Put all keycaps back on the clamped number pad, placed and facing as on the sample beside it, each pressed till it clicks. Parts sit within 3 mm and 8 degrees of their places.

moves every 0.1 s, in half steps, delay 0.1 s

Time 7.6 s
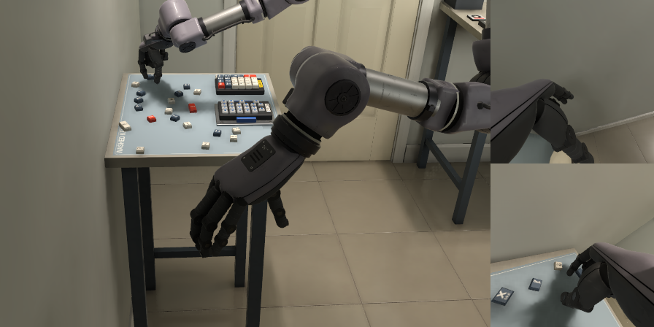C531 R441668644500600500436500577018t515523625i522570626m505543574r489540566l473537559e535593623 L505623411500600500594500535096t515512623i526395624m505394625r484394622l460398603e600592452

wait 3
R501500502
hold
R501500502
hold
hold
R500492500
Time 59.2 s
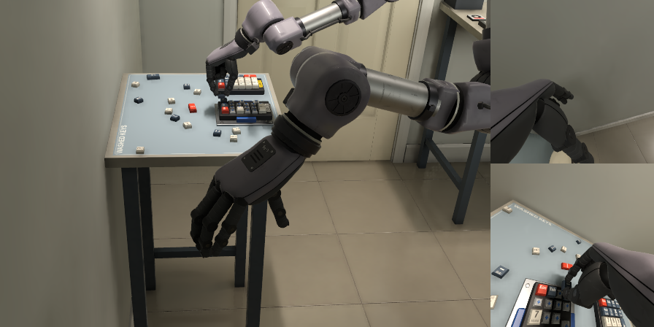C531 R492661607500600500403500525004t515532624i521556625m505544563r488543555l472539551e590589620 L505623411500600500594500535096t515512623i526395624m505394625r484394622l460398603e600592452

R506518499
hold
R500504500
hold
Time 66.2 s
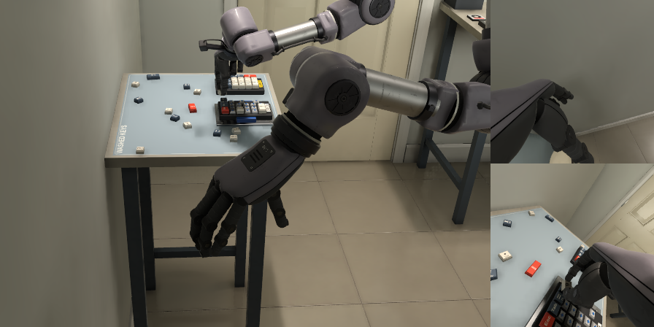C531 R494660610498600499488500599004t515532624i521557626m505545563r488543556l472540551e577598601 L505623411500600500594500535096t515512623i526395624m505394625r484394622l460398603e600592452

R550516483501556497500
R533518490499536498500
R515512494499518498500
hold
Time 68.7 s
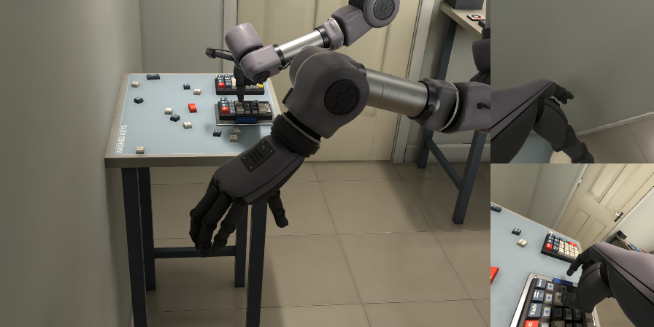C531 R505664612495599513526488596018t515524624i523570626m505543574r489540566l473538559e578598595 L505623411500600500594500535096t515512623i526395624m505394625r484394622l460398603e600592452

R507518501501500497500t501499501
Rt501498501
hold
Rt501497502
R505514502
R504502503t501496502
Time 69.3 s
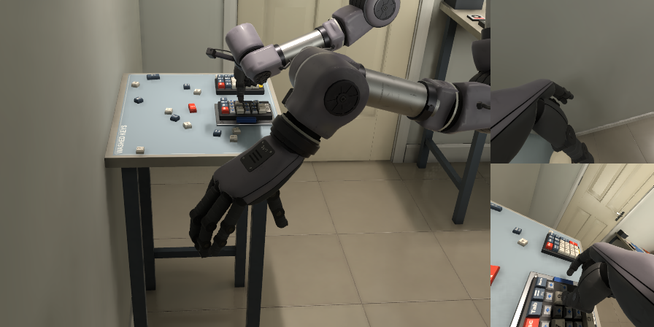C531 R505664612495599512525489596017t515525624i523570626m505543574r489540566l473538559e579598595 L505623411500600500594500535096t515512623i526395624m505394625r484394622l460398603e600592452

R497490506500498496500
R478482514487492493500
R456478523476484492500t499500500
R428486535483472493500t499501499
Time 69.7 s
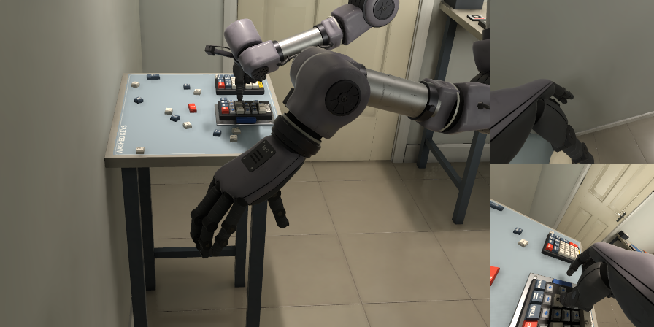C531 R504662613498600508523493597020t516522626i523570626m505543574r489540566l473538559e578598598 L505623411500600500594500535096t515512623i526395624m505394625r484394622l460398603e600592452

R408494543494460497500
R395498545500454500500t500501499
R397500544500454500500
R395500545500454500500
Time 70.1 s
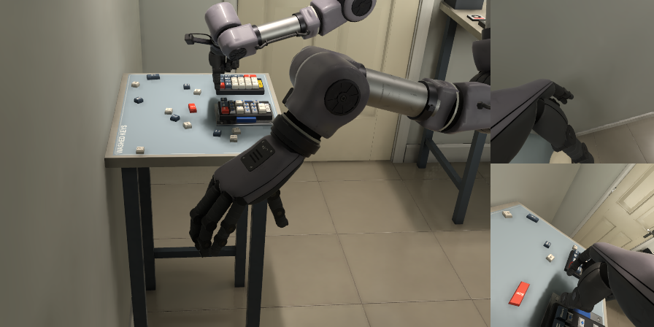C531 R486660621500600500496500600019t515523625i523570626m505543574r489540566l473538559e566598610 L505623411500600500594500535096t515512623i526395624m505394625r484394622l460398603e600592452

R395498545501454502500
R396498547499454503500
R394502548499454503500
R394508548501454502500
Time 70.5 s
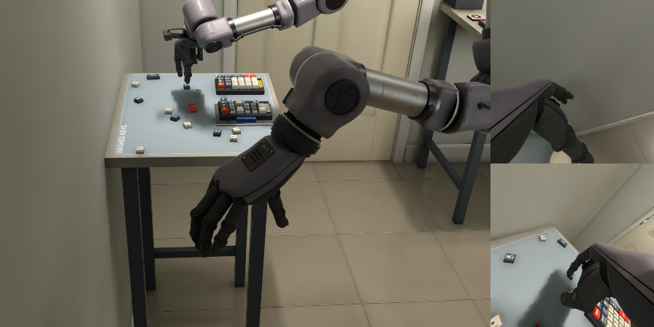C531 R463660631501600500462500593018t515523624i523570626m505543574r489540566l473538559e552596620 L505623411500600500594500535096t515512623i526395624m505394625r484394622l460398603e600592452

R397516544500454500500
R399526544498454501500
R408532541499460503500
R432532529501470502500
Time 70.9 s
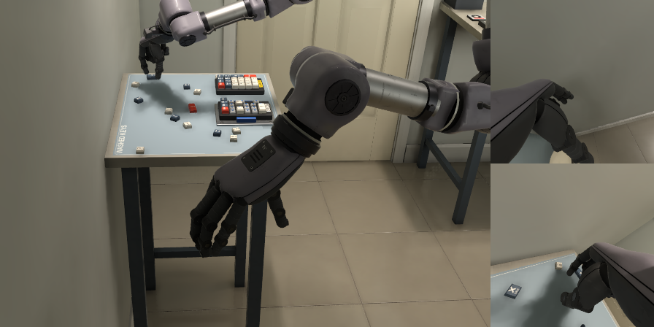C531 R440664642501600500433501574018t515523624i523570626m505543574r489540566l473538559e536592624 L505623411500600500594500535096t515512623i526395624m505394625r484394622l460398603e600592452

R456526516501480502500
R480516508501490502500
hold
hold
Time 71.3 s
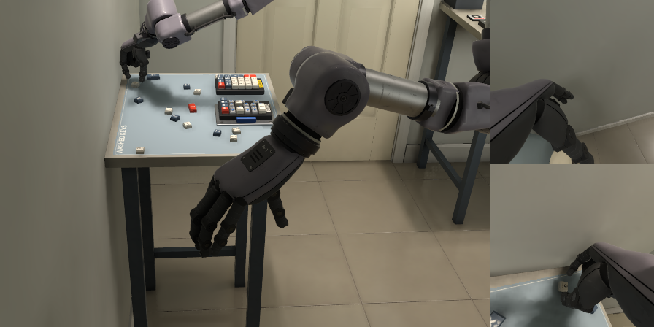C531 R429669646501600500422500562018t515523624i523570626m505543574r489540566l473538559e524590621 L505623411500600500594500535096t515512623i526395624m505394625r484394622l460398603e600592452

hold
hold
hold
R499514498t500503500i500495499
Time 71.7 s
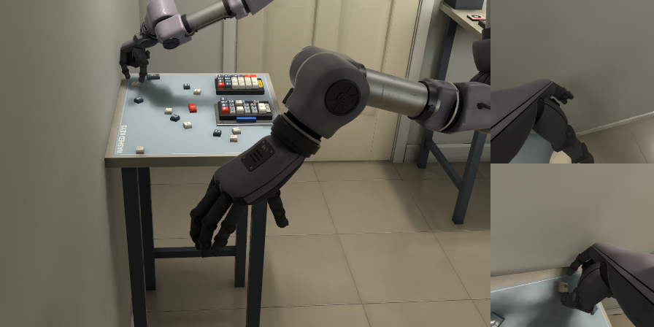C531 R429669646500600500422500562018t515523624i523570626m505543574r489540566l473538559e524590621 L505623411500600500594500535096t515512623i526395624m505394625r484394622l460398603e600592452

R501524497t500505500i499493499
R501520497
R500510500t500504500i500496500
Rt500504500i500497500
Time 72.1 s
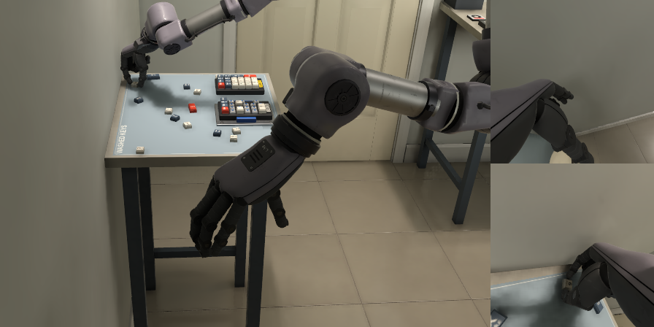C531 R429673646500600500422500562011t515528624i522563625m505543574r489540566l473538559e522590619 L505623411500600500594500535096t515512623i526395624m505394625r484394622l460398603e600592452

Rt500504500i500497500
Rt500504500i500496500
Rt500504500i500496500
Rt500502500i500499500
Rt501506498i500495498m500500499r500500499l500500499
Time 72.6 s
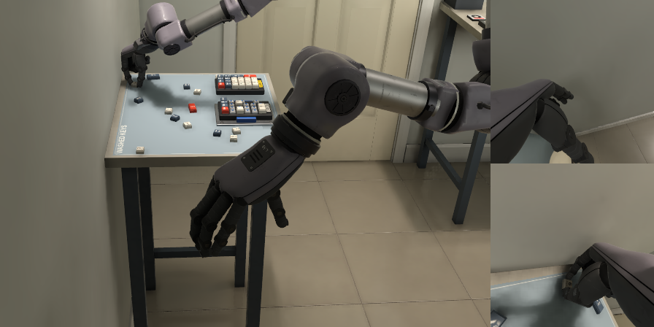C531 R429673646500600500422500562005t515532625i522560626m505543574r489540566l473538559e521589618 L505623411500600500594500535096t515512623i526395624m505394625r484394622l460398603e600592452

Rt501510496i499491496m500500497r500500497l500500497
Rt501511496i499490496
R500494500i499490497m500500497r500500497l500500498
R504484498498498501500m500500497r500500497l500500498
R519472493498486501500m500500497l500500498
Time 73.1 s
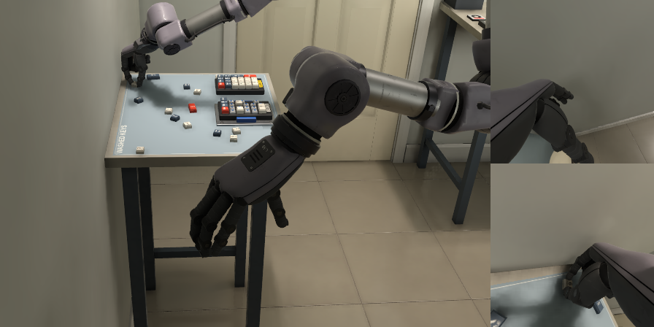C531 R429672646500600500422500562002t514534623i522559625m505543571r489540563l473538556e522590619 L505623411500600500594500535096t515512623i526395624m505394625r484394622l460398603e600592452

R543460482500470500500i499490496m500500497r500500497l500500498
R573454467502448499500
R595454453500430500500t503510498m500500497r500501497l500501498
R609470446499420498500
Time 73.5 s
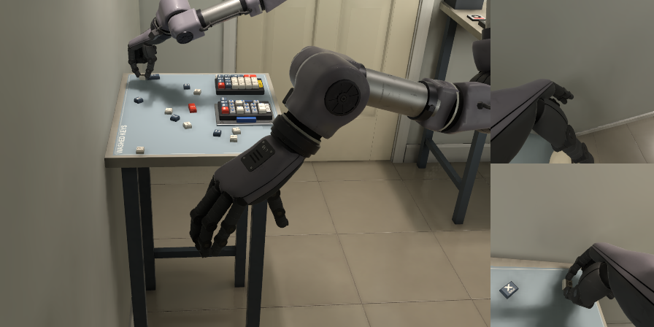C531 R438664642500600501410500544002t514534623i521559625m505543567r489540559l473538554e538590630 L505623411500600500594500535096t515512623i526395624m505394625r484394622l460398603e600592452

R609490446497420499500
R607498442497420499500m500501498r500501499l500501498
R607500445497420499500
R606500447497420499500
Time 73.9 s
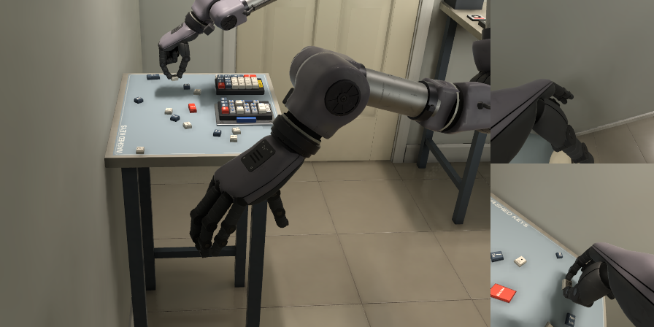C531 R461660630500600501401500487003t515533624i521558625m505544564r488542557l473539552e560582647 L505623411500600500594500535096t515512623i526395624m505394625r484394622l460398603e600592452

R607500449497420499500
R607500447499420498500
R606500447499422498500
R602500449497424499500
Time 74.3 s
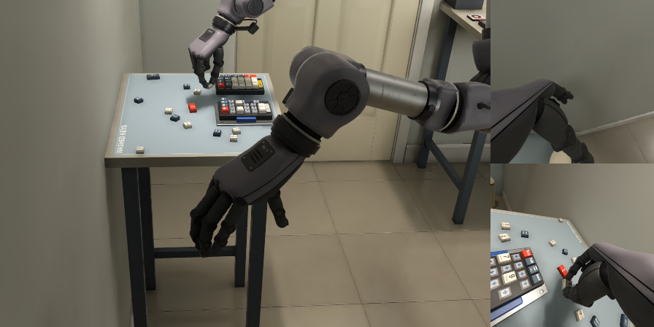C531 R485660619500600501426500433003t515533624i521558625m505544563r488542556l472539551e568571657 L505623411500600500594500535096t515512623i526395624m505394625r484394622l460398603e600592452

R593502454497428499500
R572506465499446498500
R544510477498466496500
R521516489498482496500
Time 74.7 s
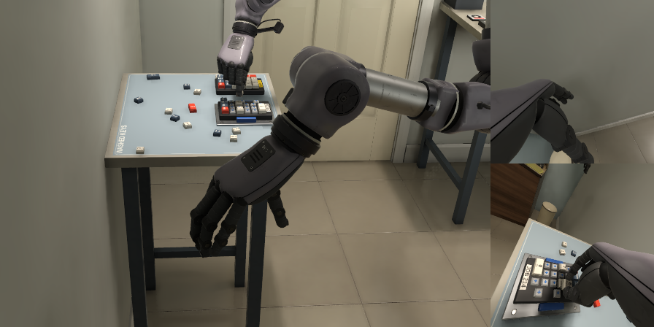C531 R504661609499600501467500406003t515533624i521558625m505544563r488542556l472539551e572567660 L505623411500600500594500535096t515512623i526395624m505394625r484394622l460398603e600592452

R505516497
R500512500
R500504500500500500500
hold
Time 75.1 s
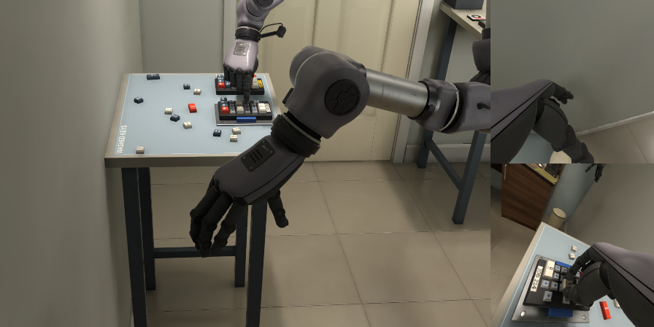C531 R507663607500600500475500403003t515533624i521558625m505544563r488542556l472539551e572570657 L505623411500600500594500535096t515512623i526395624m505394625r484394622l460398603e600592452

hold
hold
R500504500t501505499i499495499
R501506502500502500500t500499500i500499500
R501506502i500501500
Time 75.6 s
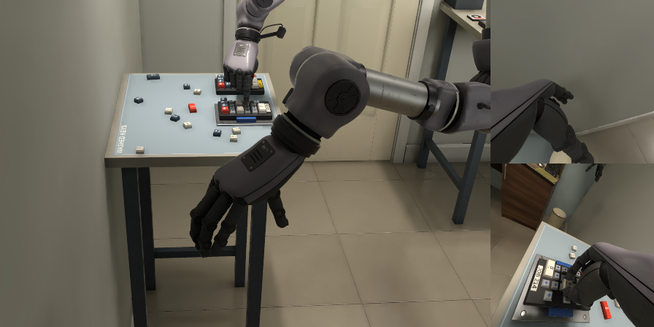C531 R507664607500600500475500403004t515533624i522559625m505544563r488542556l472539551e573570657 L505623411500600500594500535096t515512623i526395624m505394625r484394622l460398603e600592452

R501504502
Rt501500500i500501500
Rt500499500i500501500
Rt500495500i500505500m500500501
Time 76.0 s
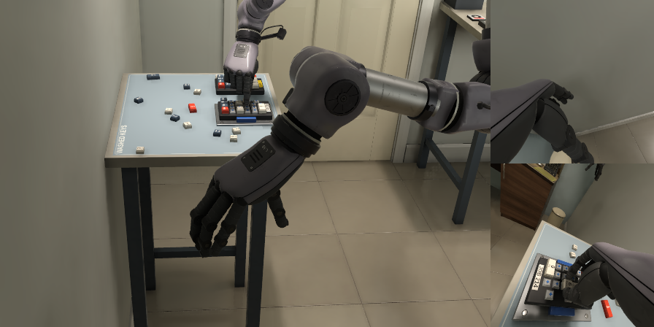C531 R507665608500600500474500403006t515531625i522561625m505544563r488542556l472539551e573571656 L505623411500600500594500535096t515512623i526395624m505394625r484394622l460398603e600592452

R499498498t500492500i501508500m500499505r500499504l500499504
R497492495496500502500m500500506r500498506l500499505
R495484491489500501500m500500506r500498506l500499505
R493486481483500498500i500502500m500500506r500499505l500499505
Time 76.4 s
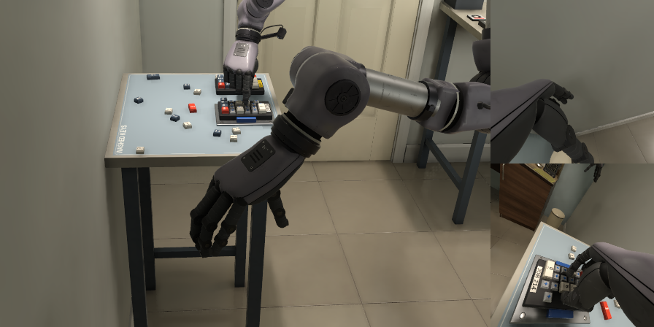C531 R507664607500600498474498403017t515524625i522568625m505544568r489540561l473538555e573570657 L505623411500600500594500535096t515512623i526395624m505394625r484394622l460398603e600592452

R488492472480500492500r500500504
R490502476485498492500m500500503
R495508491
R502514499
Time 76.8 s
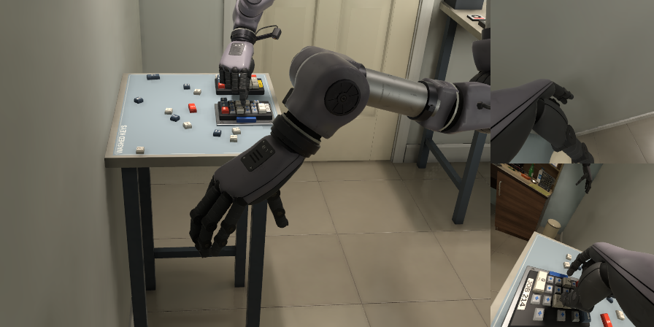C531 R505663602504599486475488404018t515523624i523570625m505544574r489540566l473538559e568571657 L505623411500600500594500535096t515512623i526395624m505394625r484394622l460398603e600592452

R504514500
R504516500
R505520497
hold
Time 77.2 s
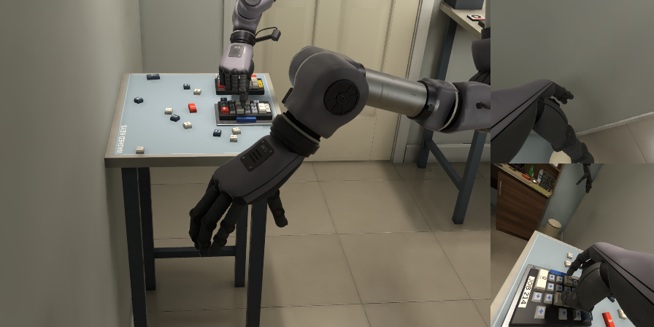C531 R505664602504599487475488404016t515525624i523570625m505544574r489540566l473538559e568572656 L505623412500600500594500535096t515512623i526395624m505394625r484394622l460398603e600592452

Rt500497501
hold
Rt500496501
hold
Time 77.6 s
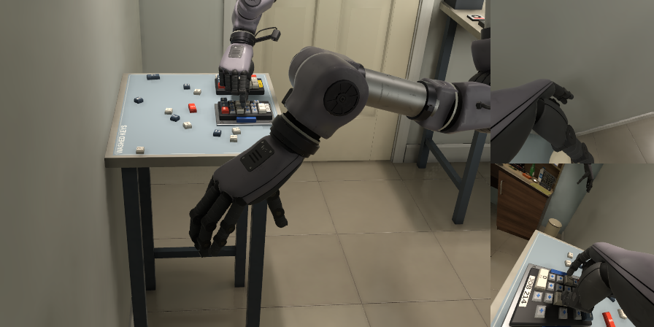C531 R505664602504599488475489404017t515525624i523570625m505544574r489540566l473538559e569573655 L504623412500600500594500535096t515512623i526395624m505394625r484394622l460398603e600592452

hold
R503502496t499492502i500503500
R500490500501504502500t499488502i501506500
R484482513513510504500t500484501i501509500
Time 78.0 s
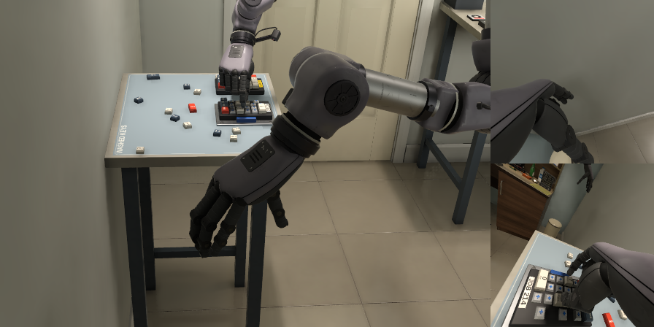C531 R505663602504599488474489404021t515521625i523571625m505544574r489540566l473538559e569573656 L505623411500600500594500535096t515512623i526395624m505394625r484394622l460398603e600592452

R466478529525518505500t500492499
R440486549518532504500t500499499i500503500
R420496571506544503500t500503499
R406498585501550502500t500503500
